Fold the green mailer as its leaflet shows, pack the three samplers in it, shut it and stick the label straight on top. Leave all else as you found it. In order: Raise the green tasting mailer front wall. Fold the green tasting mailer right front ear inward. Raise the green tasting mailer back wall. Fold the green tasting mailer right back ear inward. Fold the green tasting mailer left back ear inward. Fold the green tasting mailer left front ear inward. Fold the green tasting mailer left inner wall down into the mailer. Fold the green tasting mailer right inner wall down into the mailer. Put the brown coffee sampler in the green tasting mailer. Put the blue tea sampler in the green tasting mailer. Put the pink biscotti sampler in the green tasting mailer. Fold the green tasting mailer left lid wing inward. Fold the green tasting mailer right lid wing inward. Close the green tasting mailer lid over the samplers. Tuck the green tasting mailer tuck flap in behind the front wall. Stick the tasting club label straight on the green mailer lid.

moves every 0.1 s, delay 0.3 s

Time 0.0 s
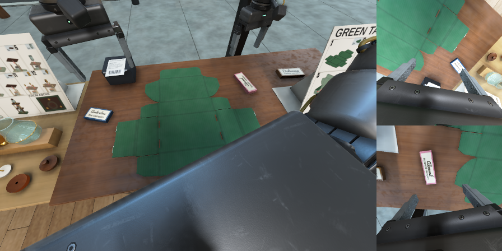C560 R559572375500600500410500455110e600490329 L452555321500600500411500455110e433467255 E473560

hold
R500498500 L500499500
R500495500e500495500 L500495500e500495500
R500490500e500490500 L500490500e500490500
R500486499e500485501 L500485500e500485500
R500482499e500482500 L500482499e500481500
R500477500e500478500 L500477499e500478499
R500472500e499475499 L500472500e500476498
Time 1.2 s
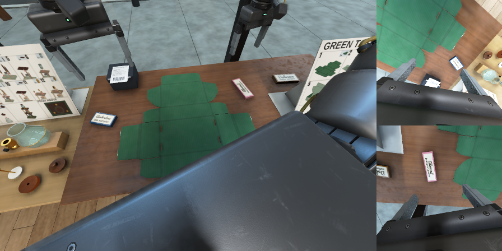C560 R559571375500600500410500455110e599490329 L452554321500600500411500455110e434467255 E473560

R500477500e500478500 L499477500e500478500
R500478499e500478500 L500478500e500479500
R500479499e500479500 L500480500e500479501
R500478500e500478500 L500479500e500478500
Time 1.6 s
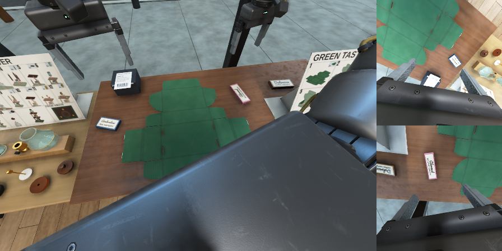C560 R559570376500600500410500455110e599489328 L452553321500600500411500455110e434467254 E473560

R500479500e500479501 L499479500e500478500
R500478500e500478500 L500477500e500478500
R500478500e500478500 L500478499e500478500
R499477500e500478500 L500478499e500478500
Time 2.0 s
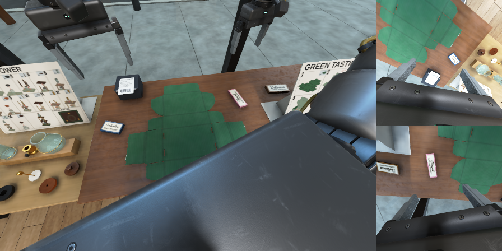C560 R559570375500600500410500455110e599489328 L452553321500600500411500455110e434467254 E473560

R499478500e500478500 L500479500e500478500
R500479500e500478500 L500478500e500479500
R500478500e500478500 L500478500e500478500
R500478499e500478500 L500478500e500478500
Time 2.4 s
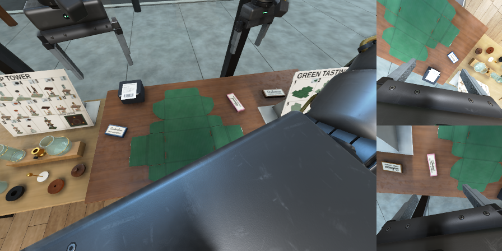C560 R559570376500600500410500455110e599489328 L452553321500600500411500455110e434467254 E473560

R500478499e500478500 L500478500e500478500
R500478500e500478500 L500478500e500478500
R500478500e500479500 L500479499e499478500
R500478500e500478500 L500478499e499478500
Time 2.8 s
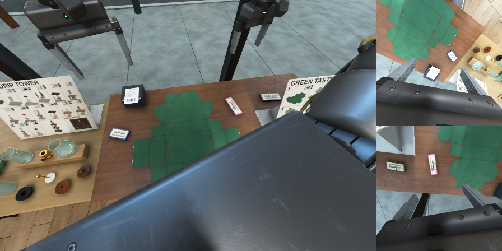C560 R559570375500600500410500455110e599489328 L452553321500600500411500455110e434467254 E473560

R500479500e500479500 L500479500e500478500
R500479500e500479500 L499479500e500478500
R500481500e501480501 L499481500e499479501
R500486499e502483502 L500486500e498481503
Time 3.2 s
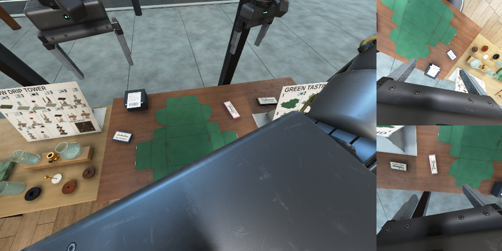C560 R559570375500600500410500455110e599489328 L452553321500600500411500455110e434467254 E473560

R500491499e501489502 L500491500e499487502
R500496500 L500496500
hold
hold
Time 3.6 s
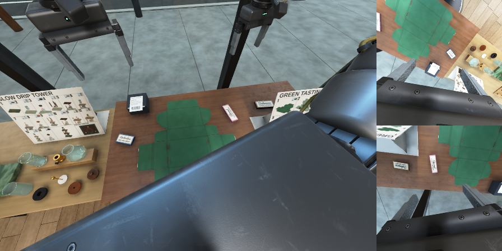C560 R559571376500600500410500455110e600490329 L452555321500600500411500455110e433467255 E473560

hold
hold
B497500497
B487500488
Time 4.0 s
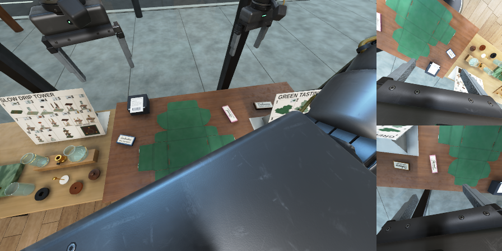C560 R559572375500600500410500455110e600490329 L452555321500600500411500455110e433467255 E473560

B473501475
L504498496 B459501462
R506497493 B447502453
B439503446
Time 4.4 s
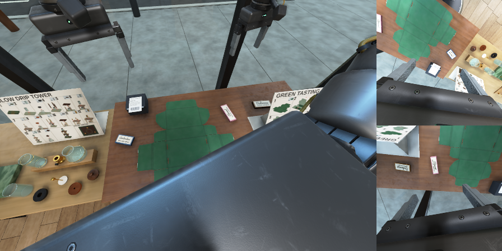C560 R559572375500600499410500455110e599490329 L452556321500600499411500455110e434467254 E473560

B436503442
R499499499 B436503443
L497500501 B441503448
B448502453
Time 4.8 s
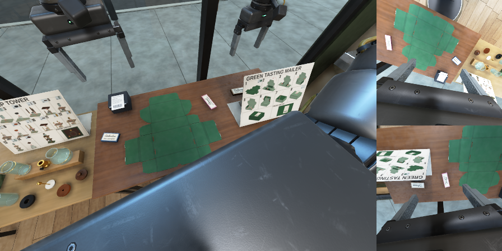C560 R559572375500600500410500455110e595490334 L452555321500600500411500455110e431467256 E473560

B459502464
B473501477
R496501503 L496502503
R494501505
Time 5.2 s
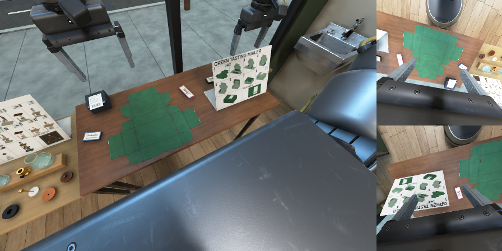C560 R559572376500600500410500455110e597490332 L452555322500600500411500455110e432467257 E473560

hold
hold
hold
L504497495
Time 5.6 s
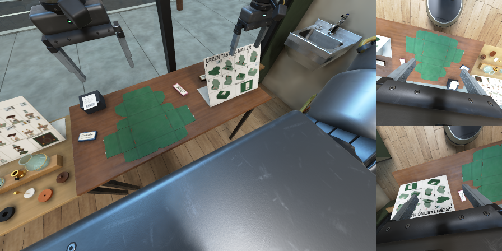C560 R559572376500600500410500455110e600490329 L452555321500600500411500455110e434467255 E473560

R502499497 L502498497
hold
hold
hold
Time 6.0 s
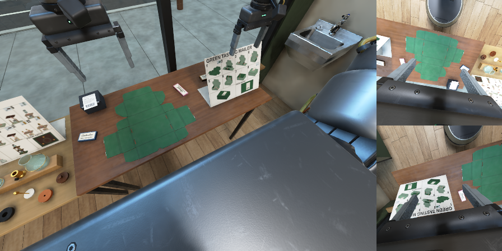C560 R559572376500600500410500455110e599490330 L452555321500600500411500455110e433467256 E473560

hold
hold
R503499499
R505499500501498501500
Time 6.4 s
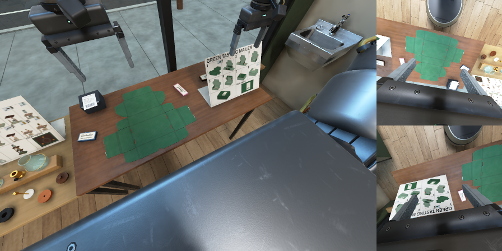C560 R559572375500600500410500455110e600490328 L452555321500600500411500455110e434467255 E473560

R509499501501497501500
R514499500501496502500
R519498499501495502500
R523498498502493503500e520503487
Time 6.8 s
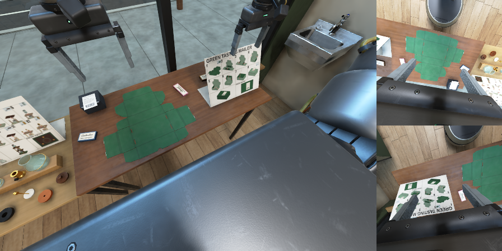C560 R560572375499600501411500454110e601490328 L452555321500600500411500455110e434467255 E473560

R525500497502491503500e522503485
R527502496502490504500e526507483
R528504495502488504500e528511483
R528507494503487505500e531515482
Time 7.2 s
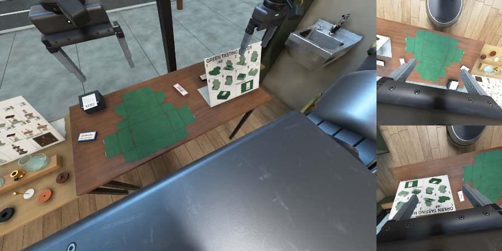C560 R568571375496600502415498447110e607492325 L452555321500600500411500455110e433467255 E473560

R527510493503485506500e532518482
R525514491503483507500e532523482
R522517490504481507500e531527483
R517522489505478508500e530531484
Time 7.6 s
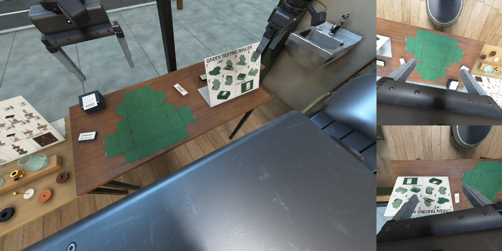C560 R579573373488599505426494433110e619496318 L452555321500600500411500455110e434467255 E473560

R510526488505476509500
R503529488506474510500
R495531489507472510500
R487532490509469510500e518546498
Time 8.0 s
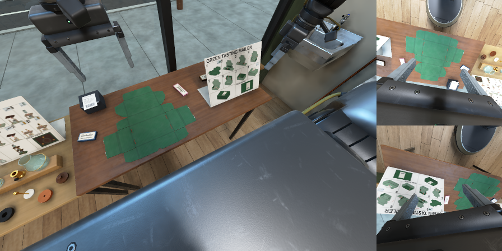C560 R587580370477597505445492417110e632507310 L452555321500600500411500455110e433467255 E473560

R478532490511466511500e513549503
R468531491512464512500e509550508
R461529491514462512500e501548514
R454525491516460512500e494546520
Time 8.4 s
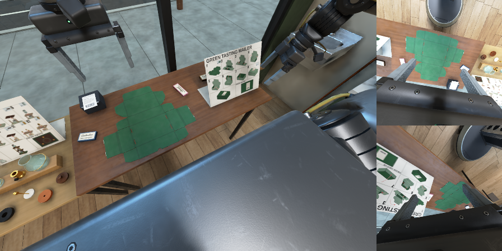C560 R584594365460592502489498401110e641524308 L452555321500600500411500455110e433467255 E473560

R448520492518459512500
R443516491520458513500e484537528 Le501500500
R440512490521457513500e479532531
R440506490523457512500e474524534
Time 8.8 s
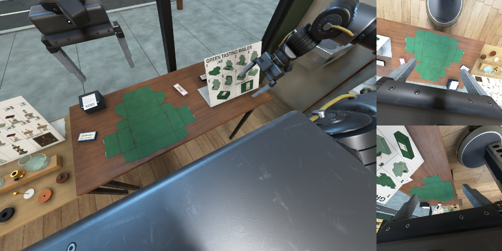C560 R568605361446584494540520411110e642544313 L452555321500600500411500455110e433467255 E473560

R440502488525456511500e470516536
R443498487525456510500e466509537
R446495486525457510500e465502535
R450494485526457509500e463496534
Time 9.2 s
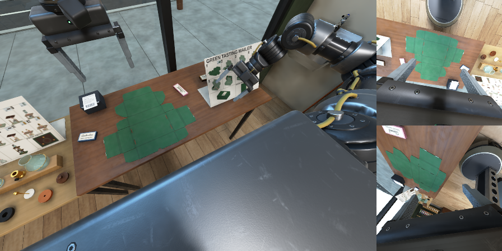C560 R544610357439577483576551459110e634557325 L452555321500600500411500455110e433467255 E473560

R455493484526457508500e462491531
R461492485526458507500e462483530
R467491487525460506500e464479525
R472491488524462504500e465474523
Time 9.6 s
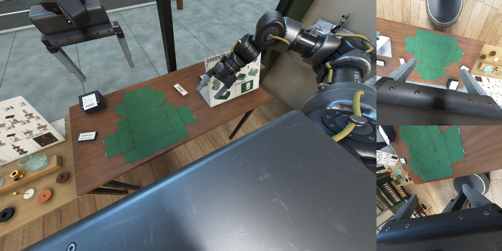C560 R523608351443577474572563529110e620558340 L452555321500600500411500455110e434467255 E473560

R478492489522464503500e466474517
R481492491521465502500e468469515
R486493493520467501500e471469511
R490494496518471499500e473469508
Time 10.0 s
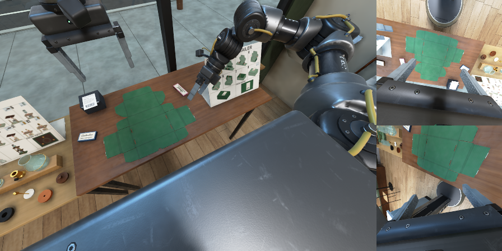C560 R510604346453583472537548580110e604551350 L452555321500600500411500455110e434467255 E473560

R493493498517473499500e476471505
R495493499515475498500e477471503
R497495500513479498500e482475501
R498495501511481498500e483476499
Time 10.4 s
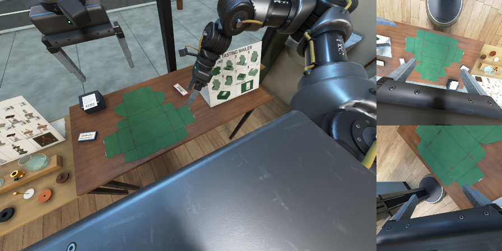C560 R504602344464590477495523597110e592539355 L452555321500600500411500455110e434467255 E473560

R499496501510484498500e486478498
R500496501508487498500e488482498
R500497501506491498500e491487499
R501498502504494498500
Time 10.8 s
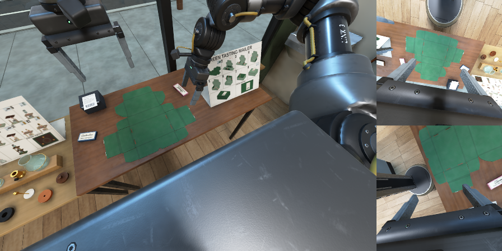C560 R503599344472595484467506594110e584528356 L452555321500600500411500455110e434467255 E473560

hold
R500499501501499500500
hold
hold
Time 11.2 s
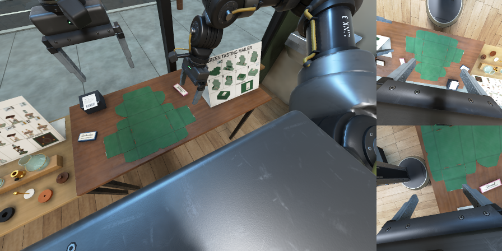C560 R503599345477597488456500590110e580522355 L452555321500600500411500455110e434467255 E473560

hold
E510497
E535489
E567480
E591472
E595471
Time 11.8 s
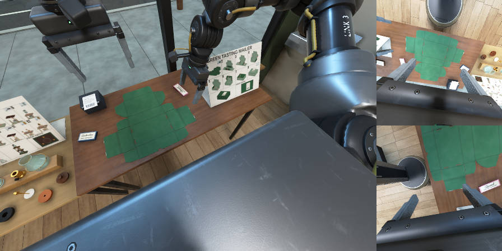C560 R504599345477597489456500590110e581522355 L452555322500600500410500456110e434467255 E474560

E575477
hold
hold
hold
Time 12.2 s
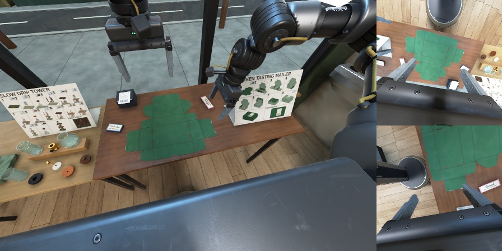C554 R537600338474597496485500599110e614524324 L481557331500600500401500485110e444469274 E491555

hold
hold
hold
hold
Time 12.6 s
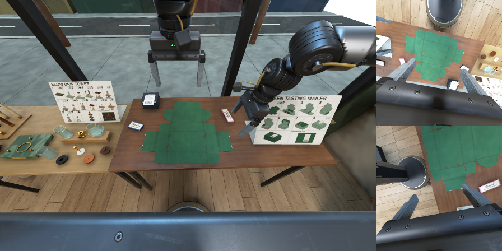C552 R553601331474597500500500600110e627525306 L497558333500600500400500500110e451470282 E500552

R502517518503500499497 L490519511501492498500
R504534536506500498500 L480537522502483495500e473519534
R505545547507500498500 L473549529501479494500e465527543
R504545550508500498496 L471549531501479494494e463531543
R505545548508500498500 L472549529502479495500e462536542
R507544546509501498500 L474547526503479495500e461540539
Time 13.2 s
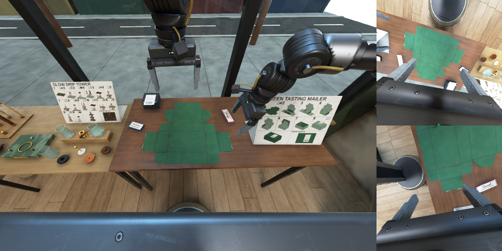C552 R554607338475597504501496600108e625529309 L493564338503600502401503490110e446473289 E500552

R508544545509501498500 L475546525503479494500e462543536
R507543546509501498496 L474546527502479494500e463545532
R506544548509500498500 L474547529502479494500e464549528
R505545548509500498500 L473549529502479495500e467551524
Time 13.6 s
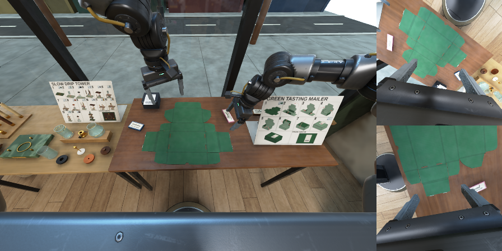C552 R557625356478596514501486599104e621539314 L483584348510599505408511461104e431487305 E500552

R506545547509501498500 L474548528503478495500e471548519
R506544543508501498500 L475546527503479495496e472548515
R505551531507501498500 L475547527503479494500e475549512
R502553518 L474547527502479494500
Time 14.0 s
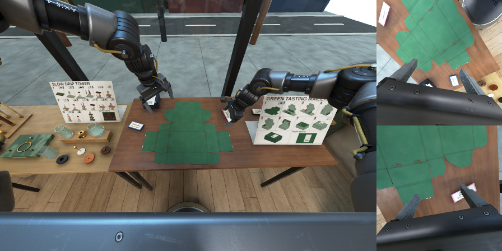C552 R559640373480595524500476597100e614551319 L474601358515598511423518439104e417506317 E500552

R500537507 L474547528502479494500
L475546528503479494500
L475546527503479494500
L475546527503479494500e489547502
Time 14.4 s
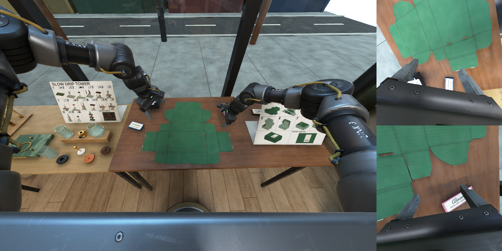C552 R561662389483593532501467594100e604565323 L462623371518596519449526418100e407525322 E500552

L475547527503479495500e491550501
L477548526502480495500
L483552519502485496500
R501502499 L492552511502492498500
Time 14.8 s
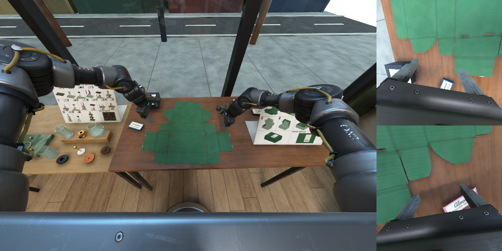C552 R561666389483593533501466594100e603568323 L451642383519594527477531408100e402543324 E500552

R501506499 L499538504
R501510500 L501522502
R500511500 L502512501
R499509500 L501509500
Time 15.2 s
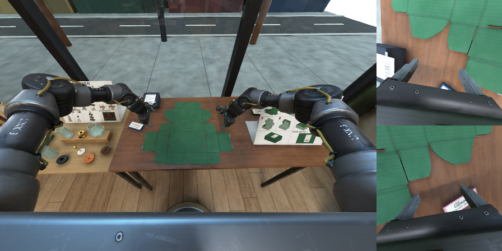C552 R561666389483593533501466594100e603568323 L444663390517593533499533406100e404562324 E500552

R499507500 L501507500
R500508500 L501507500
hold
hold
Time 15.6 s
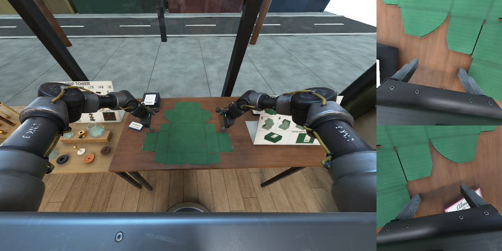C552 R561670389483593533501466594099e602571323 L444670391517593533499534406099e406568325 E500552

R500505496 L501504497
R500502490 L501501491
R499501481 L501501482
R499501471 L500501472500500499500
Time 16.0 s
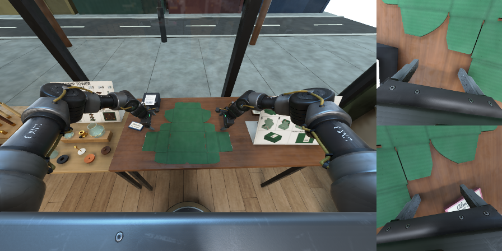C552 R561670390483593533501467594098e601571324 L444670391517593533499534406098e406568326 E500552

R500501467 L500501467
R499500468 L502499470
R493489475501499501500 L512488481498501498500
R485478478 L525477492496501497500
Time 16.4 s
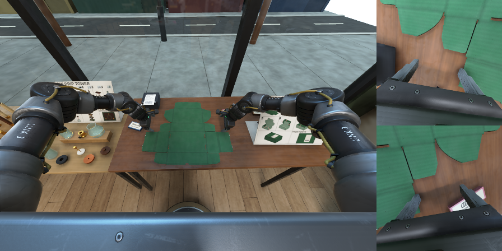C552 R561670383483593533501466594098e606570321 L444669385517593534499534406099e401566323 E500552

R474478470502499502500e507485499 L542477493493501495500
R467488457502499502494 L554488486490502493500
R463496450502499503500 L560495483489502492500
R462496450502499503500 L560496483489501492500
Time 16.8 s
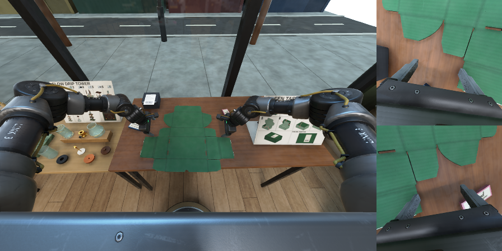C552 R558665373482592534501465594100e613567318 L448665377520593532500532405100e397563321 E500552

R461497449501499503500 L561496483490501493500
R461496449501499503500 L560496482490502493500
R462497450502498503500 L560497482490502492500e536506508
R462497450502498503496 L557499484490501492500
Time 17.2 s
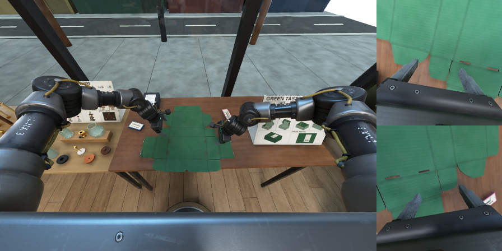C552 R544662355478590537501462593094e613567319 L471662371529594518500519402100e408563326 E500552

R461496449502499502500e454510516 L544515487492501494500
R462496449502499502500e440508517 L527530492495501496500
R462498451502499502500e429507516 L511532496
R464503456502499502500e424510510 L503522499
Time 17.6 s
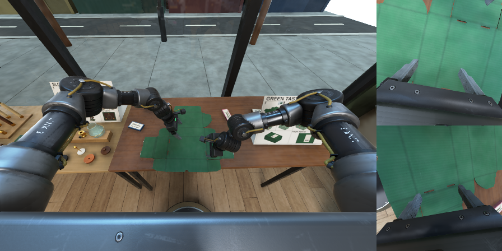C552 R528660334474588539500460592090e603572322 L495661364539592504500505400100e423566330 E500552

R474520471502499502500e457525498 L499514500
R487536488 L499510499
R498531499 L501508500
L503506501
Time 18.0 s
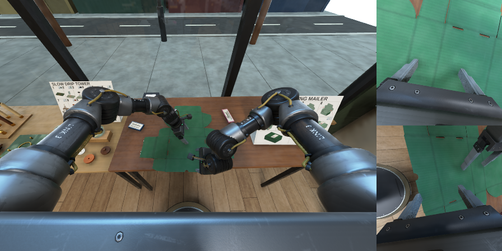C552 R514659314470586541501457590090e577575327 L502671361542591499499500400100e431575328 E500552

R501502502
hold
hold
hold
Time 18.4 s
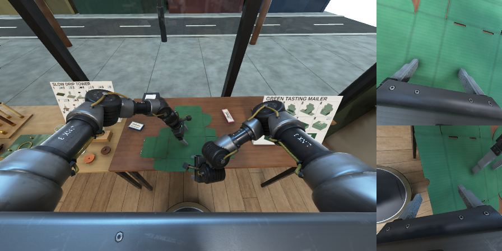C552 R510669312469585542501456590090e576586325 L501673362542591500499500400100e431576329 E500552

hold
hold
hold
R500500502
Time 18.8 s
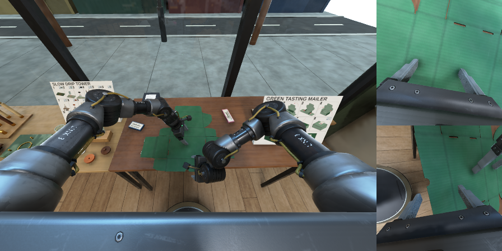C552 R510669312469585542500456590090e578586325 L502673362542591500499500400100e432576329 E500552

hold
hold
hold
R501509507
